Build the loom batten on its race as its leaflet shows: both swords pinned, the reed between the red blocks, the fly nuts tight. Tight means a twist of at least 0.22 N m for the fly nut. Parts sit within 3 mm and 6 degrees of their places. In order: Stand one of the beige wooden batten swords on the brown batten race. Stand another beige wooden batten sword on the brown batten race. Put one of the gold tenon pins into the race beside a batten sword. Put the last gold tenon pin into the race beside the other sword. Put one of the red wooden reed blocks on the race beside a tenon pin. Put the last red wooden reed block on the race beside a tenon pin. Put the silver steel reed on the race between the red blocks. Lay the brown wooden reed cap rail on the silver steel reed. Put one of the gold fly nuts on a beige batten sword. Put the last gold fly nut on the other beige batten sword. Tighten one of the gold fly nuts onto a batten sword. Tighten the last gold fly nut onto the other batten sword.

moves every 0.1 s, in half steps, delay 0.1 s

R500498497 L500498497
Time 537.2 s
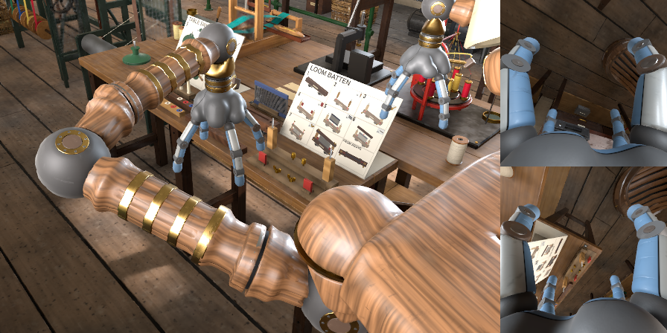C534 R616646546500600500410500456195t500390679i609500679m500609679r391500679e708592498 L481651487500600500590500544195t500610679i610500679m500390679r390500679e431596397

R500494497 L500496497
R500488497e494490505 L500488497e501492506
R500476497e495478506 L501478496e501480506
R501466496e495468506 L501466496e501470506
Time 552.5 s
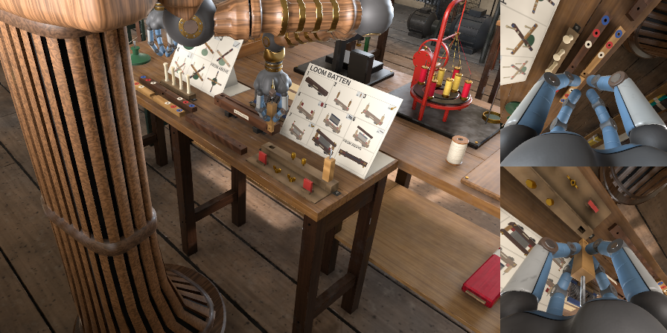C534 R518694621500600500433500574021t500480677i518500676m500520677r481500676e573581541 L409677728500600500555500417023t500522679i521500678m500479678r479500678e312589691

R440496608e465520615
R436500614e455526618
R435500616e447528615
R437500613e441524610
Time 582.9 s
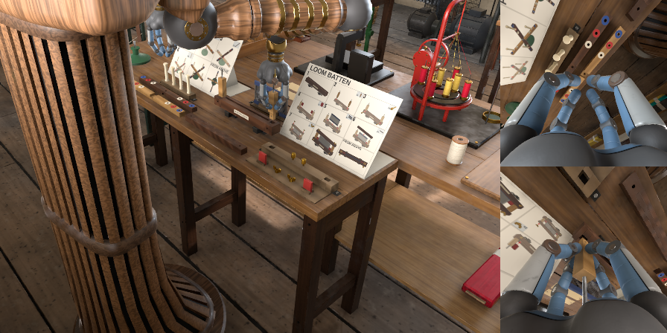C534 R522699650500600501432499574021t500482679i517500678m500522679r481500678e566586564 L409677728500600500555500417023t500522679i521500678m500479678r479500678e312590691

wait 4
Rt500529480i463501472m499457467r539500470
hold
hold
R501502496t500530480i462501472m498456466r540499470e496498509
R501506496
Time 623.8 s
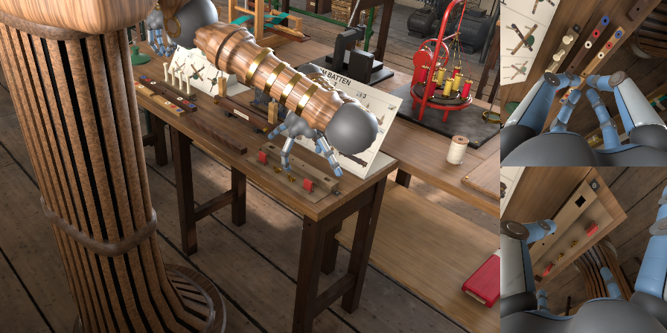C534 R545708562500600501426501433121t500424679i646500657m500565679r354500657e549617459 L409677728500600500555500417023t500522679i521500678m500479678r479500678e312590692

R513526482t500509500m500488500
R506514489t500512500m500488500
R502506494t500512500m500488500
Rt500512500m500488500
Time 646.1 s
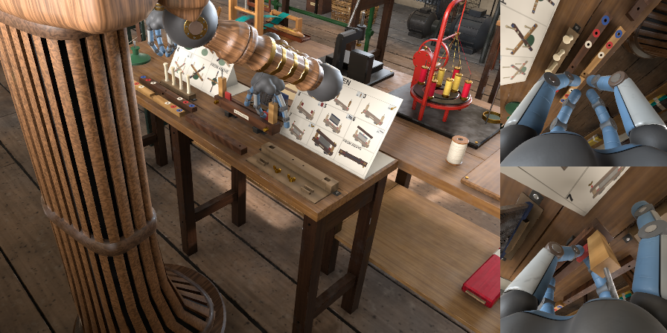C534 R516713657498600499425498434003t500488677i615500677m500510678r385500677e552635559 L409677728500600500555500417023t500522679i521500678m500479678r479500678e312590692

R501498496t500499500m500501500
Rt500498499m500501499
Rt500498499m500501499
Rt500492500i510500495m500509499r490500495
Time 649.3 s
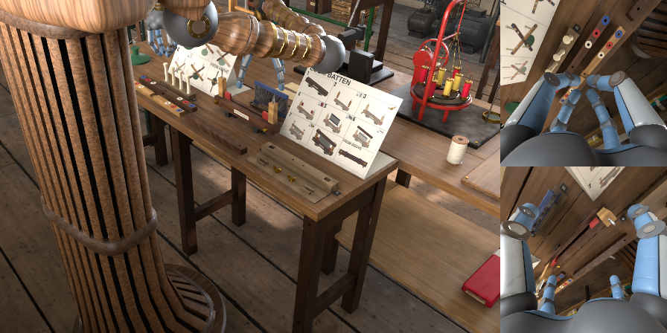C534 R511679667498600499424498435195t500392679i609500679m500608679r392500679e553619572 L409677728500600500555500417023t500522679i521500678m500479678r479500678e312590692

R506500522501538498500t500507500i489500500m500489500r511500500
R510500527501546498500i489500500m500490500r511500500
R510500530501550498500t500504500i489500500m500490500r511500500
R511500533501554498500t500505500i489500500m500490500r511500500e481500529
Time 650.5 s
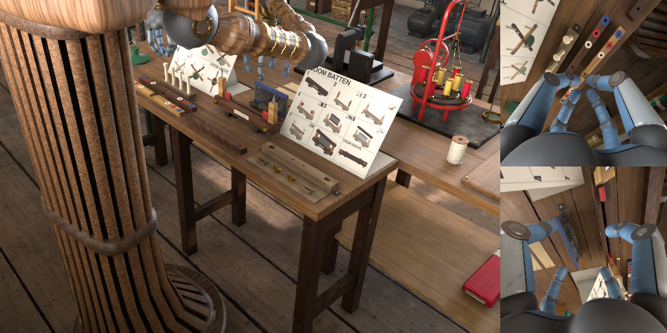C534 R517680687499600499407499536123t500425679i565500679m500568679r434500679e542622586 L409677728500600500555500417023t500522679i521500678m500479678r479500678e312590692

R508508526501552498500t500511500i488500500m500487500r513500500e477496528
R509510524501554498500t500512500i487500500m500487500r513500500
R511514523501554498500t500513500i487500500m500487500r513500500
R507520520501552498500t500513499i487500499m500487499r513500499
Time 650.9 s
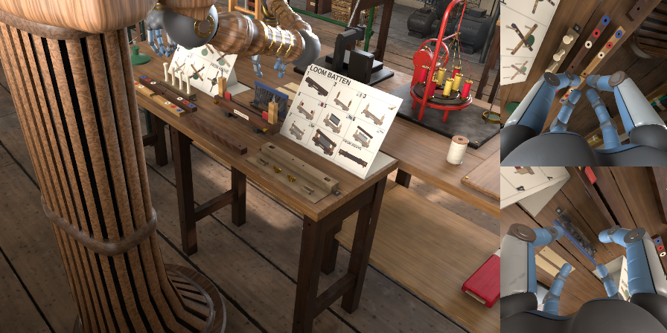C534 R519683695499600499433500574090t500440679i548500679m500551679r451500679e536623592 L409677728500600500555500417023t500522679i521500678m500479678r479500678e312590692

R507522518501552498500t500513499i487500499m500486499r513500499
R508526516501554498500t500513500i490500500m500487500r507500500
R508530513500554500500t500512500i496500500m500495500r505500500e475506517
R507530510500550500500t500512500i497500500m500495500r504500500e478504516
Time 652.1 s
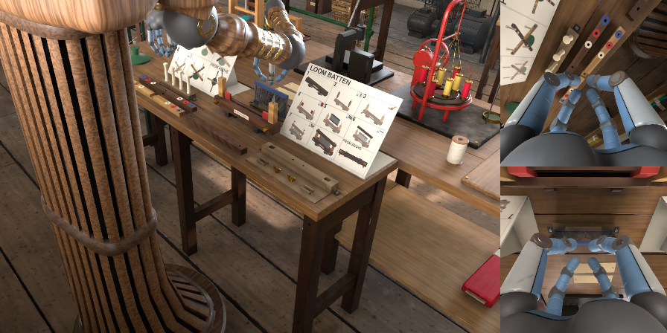C534 R522696702500600500505500600040t500468678i528500677m500528678r472500678e528627598 L409677728500600500555500417023t500522679i521500678m500479678r479500678e312590692

Ri502500501
hold
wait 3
R501496496
hold
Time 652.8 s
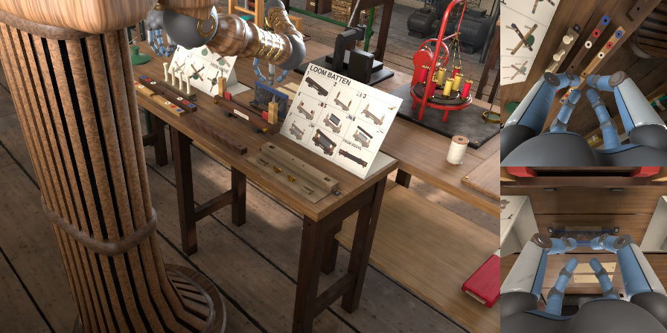C534 R522696702500600500505500600044t500468679i531500679m500532679r468500679e528627597 L409677728500600500555500417023t500522679i521500678m500479678r479500678e312590692

R501498496
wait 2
R500510497
R500526497
R501538496
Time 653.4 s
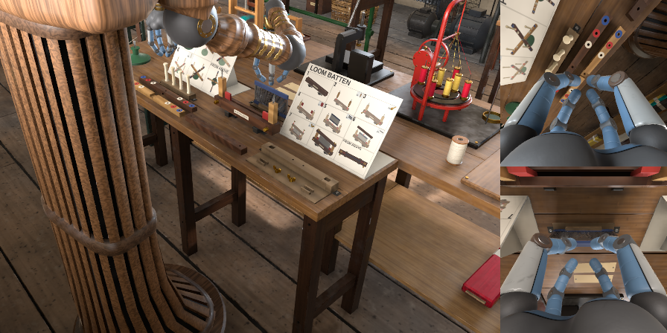C534 R522697702500600500505500600044t500468679i531500679m500532679r468500679e527628597 L409677728500600500555500417023t500522679i521500678m500479678r479500678e312590692

R501540496501500498500
R500534497
R500522497
R500512497
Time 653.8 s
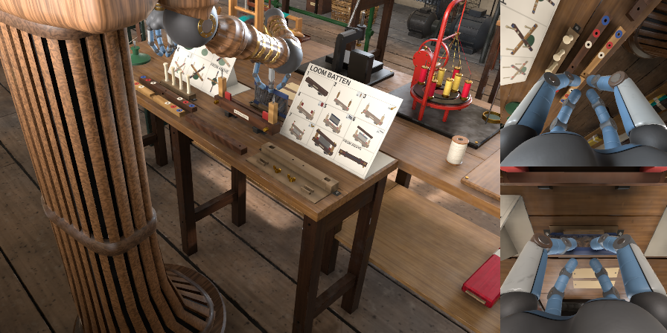C534 R522705702500600500505500600044t500468679i531500679m500532679r468500679e526631597 L409677728500600500555500417023t500522679i521500678m500479678r479500678e312590692

R499506494i499500500m500499500
Rt500504500i496500500m500495500r504500500
hold
R500498497t500504500i495500500m500495500r504500500
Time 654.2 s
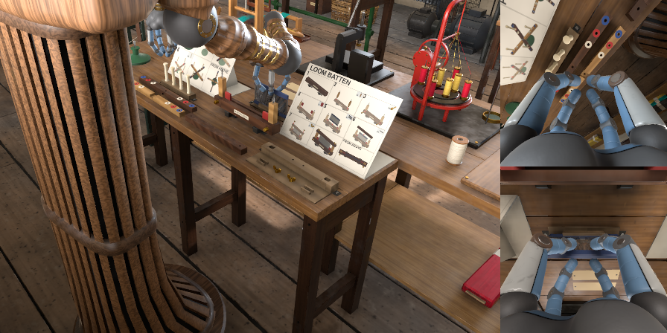C534 R522707702500600500505500600039t500470679i529500679m500529679r470500679e525632597 L409677728500600500555500417023t500522679i521500678m500479678r479500678e312590692

Rt500504500i495500500m500495500r505500500
Rt500504500i495500500m500495500
Rt500504500i495500500m500495500r505500500
Rt500504500i495500500m500495500r505500500
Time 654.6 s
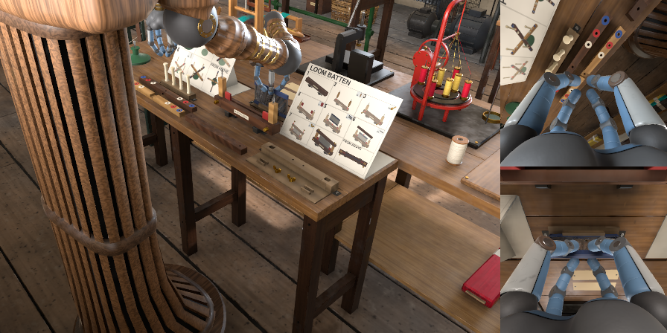C534 R522707702500600500505500600030t500475679i525500679m500524679r474500679e525632597 L409677728500600500555500417023t500522679i521500678m500479678r479500678e312590692

Rt500504500i495500500m500495500r505500500
Rt500504500i495500500m500494500r505500500
Rt500504500i495500500m500494500r505500500
Rt500505500i500500499m500499499r505500500
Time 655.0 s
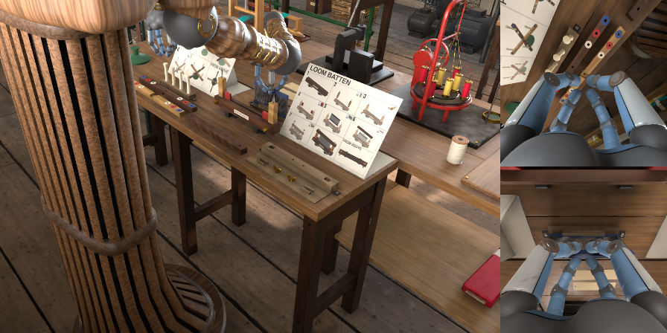C534 R522707702500600500505500600020t500480679i519500679m500519680r480500679e525632597 L409677728500600500555500417023t500522679i521500678m500479678r479500678e312590692

Rt500502499i495501498m501495497r504500498
Rt500513492i478501487m501477486r520499487
Rt500523484i463501474m501463473r535499474
Rt500528479i459502467m503458466r539498468
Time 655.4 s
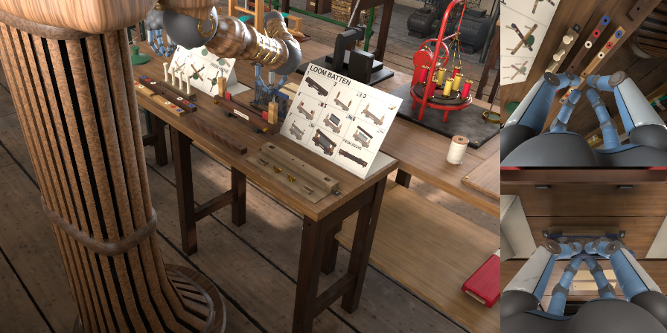C534 R522707702500600500505500600011t500483678i514497677m497514678r485502677e525632597 L409677728500600500555500417023t500522679i521500678m500479678r479500678e312590692

Rt500527481i465506472m505461468r537496470
Ri467507473r537495471
Ri467508473r536494471
Rm506461468
hold
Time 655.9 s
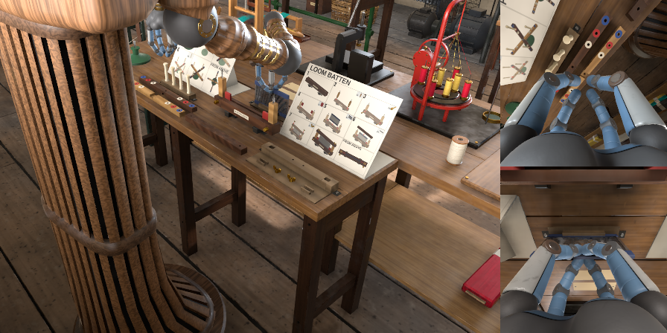C534 R522707702500600500506500600009t500485676i511496676m497513677r486503676e525632597 L409677728500600500555500417023t500522679i521500678m500479678r479500678e312590692

Ri467509473r536493471
R500488497
R500476497i467510473r536492471
R501460496
R501446496t499526481i467512474m507461468r536491471e508474509
R498430493e513468509
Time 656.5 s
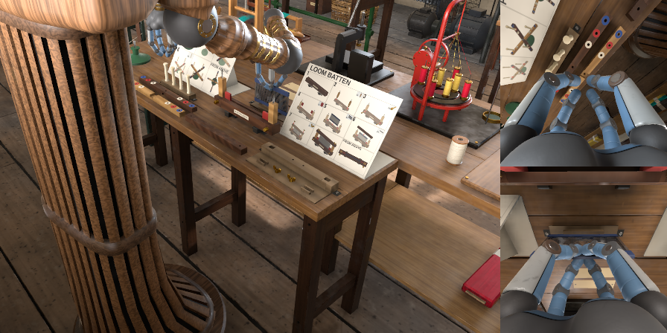C534 R522703702501600500506500600009t500485676i511495676m497513677r486503676e526631597 L409677728500600500555500417023t500522679i521500678m500479678r479500678e312590692

R494418491e514468508
R481418479t499526482i467513474r536489471e516480499
R463426466501500498500e517494487
R443452446504500495500t499526482i467514474m507461468e516520472
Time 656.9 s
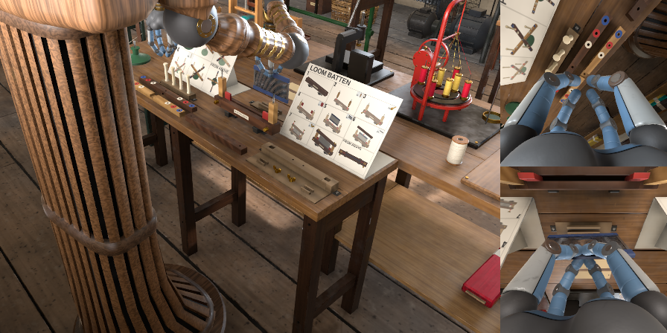C534 R520687700501600501505499600009t500485676i511496676m497513677r486503676e531626596 L409677728500600500555500417023t500522679i521500678m500479678r479500678e312590691

R423478429506500492500t499526482i467515474r537488471e510542460
R417496421506500492500t499526482m508461468e512538459
R419506425506500492500t499526481i467516473r537487470e525508466
R431514435504500495500e527490477
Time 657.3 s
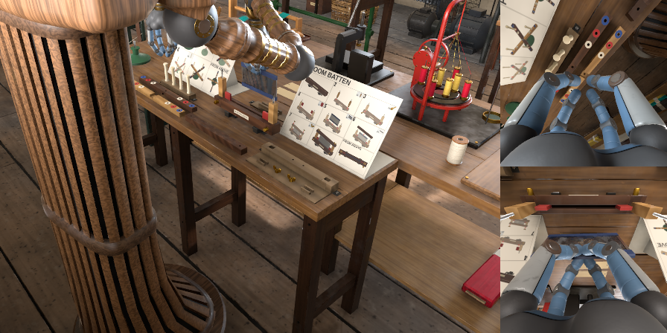C534 R503680685507600507505493600009t500485676i511496676m497513677r486503676e537633585 L409677728500600500555500417023t500522679i521500678m500479678r479500678e312590691

R454518454t499526481i467517474e512496487
R475514474t499526481r536486470e501504496
R486510485t499526481i468518474
R493504492t499526481m509460467r537485470
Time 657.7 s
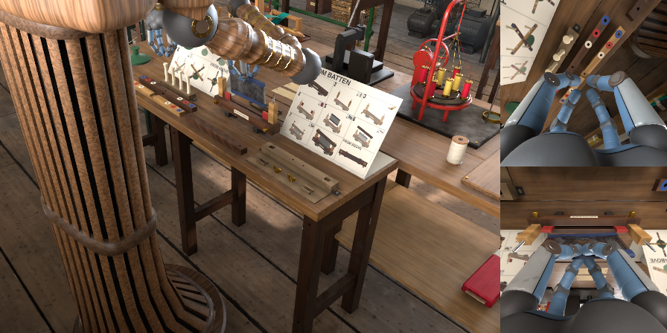C534 R495684677509599508505491600009t500485676i511496676m497513677r486503676e539633582 L409677728500600500555500417023t500522679i521500678m500479678r479500678e312590692

Rt498526481i468519474
Rt498526481r537484470
R499496494t498526481i468520474
Rt498526480
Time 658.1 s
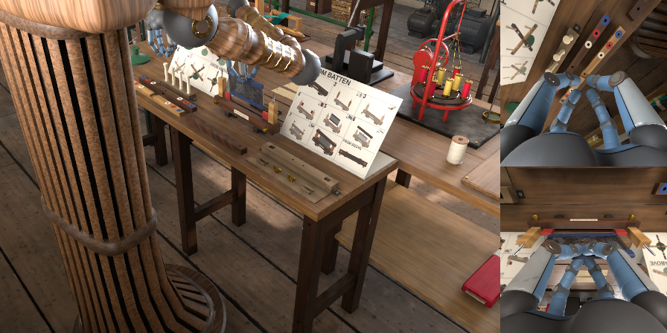C534 R494684677509599507505492600009t500485676i511496676m497513677r486503676e539634582 L409677728500600500555500417023t500522679i521500678m500479678r479500678e312590692

Rt498526481i468521473m510460467r537483469
Rt498526481
Rt498526481i468522473r537482469
Rt498526481
Rt498526481i468523473
Rt498526481r537481469
Rt498526481m511460467
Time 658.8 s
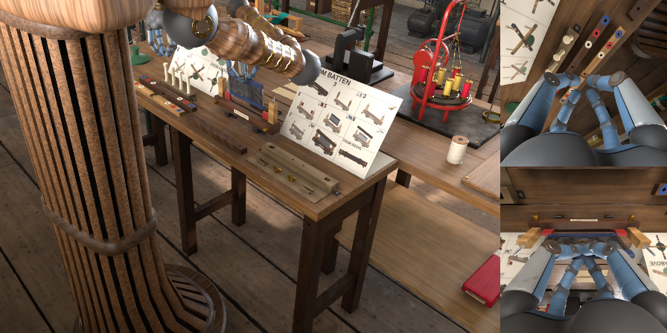C534 R494684677508599507505492600009t500485676i511496676m497513677r486503676e539634582 L409677728500600500555500417023t500522679i521500678m500479678r479500678e312590692

R500500497503502500500t498526481r537480469
R500504497505502496500t498526481
R497508498508502496500t498526481
R495508496506502495500t498526481r537479468
R496508495t498526481m512460467
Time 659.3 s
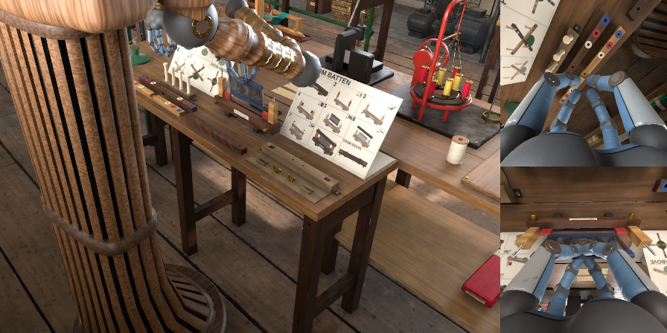C534 R494686677511599511506488599009t500485676i511496676m497513677r486503676e539635581 L409677728500600500555500417023t500522679i521500678m500479678r479500678e312590692

R499508494502500497500t497526481
R499508494504500498500t497526481r537478468
R498508493t497526481
R498508493502500497500t497526481
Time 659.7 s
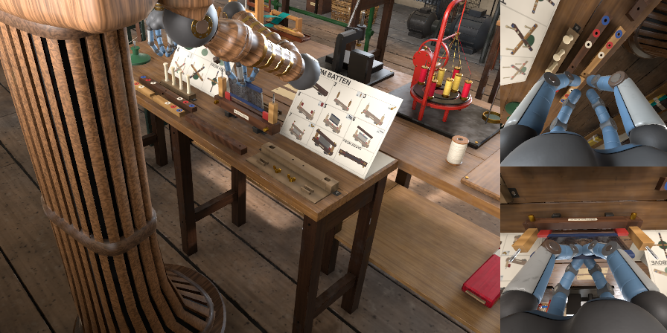C534 R493688677513598513506486599009t500485676i511496676m497513677r486503676e538636580 L409677728500600500555500417023t500522679i521500678m500479678r479500678e312590692

R496508495t497526481
R498508496504500498500t497526481m513460467
R498508496504500498500t497526481
R499508494t497526480
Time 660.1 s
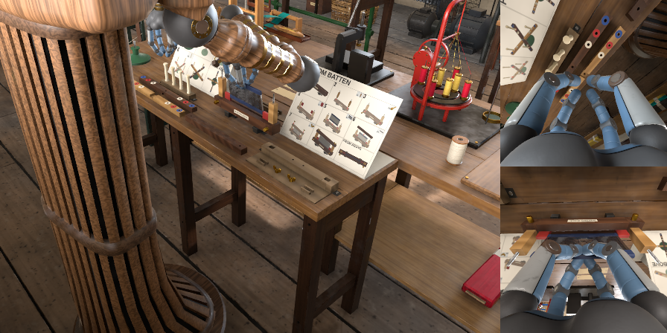C534 R493690676514598515506484599009t500485676i511496676m497513677r486503676e538638579 L409677728500600500555500417023t500522679i521500678m500479678r479500678e312590692

R499508494502500497500t497526480
R499508494t497526480
R499508494t497526480m513460466
R499504494t497526480
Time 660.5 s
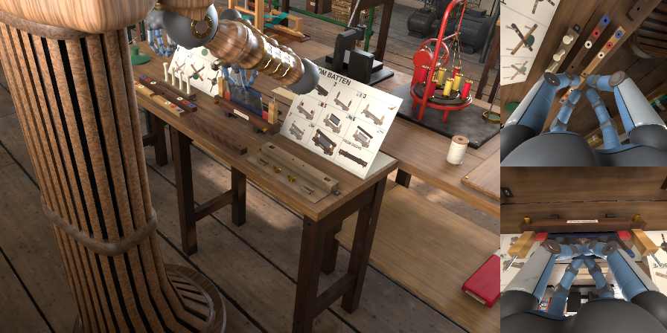C534 R492693676516597516506483598009t500485676i511496676m497513677r486503676e538639578 L409677728500600500555500417023t500522679i521500678m500479678r479500678e312590692

R496500495t497526481m514460466
R498498496499500502500t497526481
R500498497498500503500t497526481
R503498500495500506500t497526480
